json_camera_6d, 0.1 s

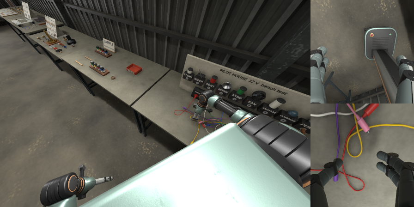R 317 96 828, 0 60 80, -37 75 -56, 65, tips 0 -47 146, 12 35 147, -12 35 147. L -302 413 524, 1 59 80, 93 -29 20, 126, tips 0 75 145, 12 -74 147, -12 -74 147. Base. Head -26 53. Camera 799, 0 -60 -80
{"right": {"position": [0.317, 0.096, 0.828], "rotation": [0.930, 0.295, -0.218, -0.367, 0.746, -0.556], "gripper": 0.065, "thumb": [0.000, -0.047, 0.146], "index": [0.012, 0.035, 0.147], "middle": [-0.012, 0.035, 0.147]}, "left": {"position": [-0.302, 0.413, 0.524], "rotation": [-0.356, -0.749, 0.559, 0.934, -0.294, 0.201], "gripper": 0.126, "thumb": [0.000, 0.075, 0.145], "index": [0.012, -0.074, 0.147], "middle": [-0.012, -0.074, 0.147]}, "base": [0.000, 0.000, 0.000], "head": [-0.451, 0.931]}

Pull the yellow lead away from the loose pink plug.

{"right": {"position": [0.317, 0.096, 0.828], "rotation": [0.930, 0.295, -0.218, -0.367, 0.746, -0.556], "gripper": 0.046, "thumb": [0.000, -0.038, 0.146], "index": [0.012, 0.023, 0.147], "middle": [-0.012, 0.023, 0.147]}, "left": {"position": [-0.302, 0.413, 0.524], "rotation": [-0.356, -0.749, 0.559, 0.934, -0.293, 0.202], "gripper": 0.126, "thumb": [0.000, 0.075, 0.145], "index": [0.012, -0.074, 0.147], "middle": [-0.012, -0.074, 0.147]}, "base": [0.000, 0.000, 0.000], "head": [-0.451, 0.931]}
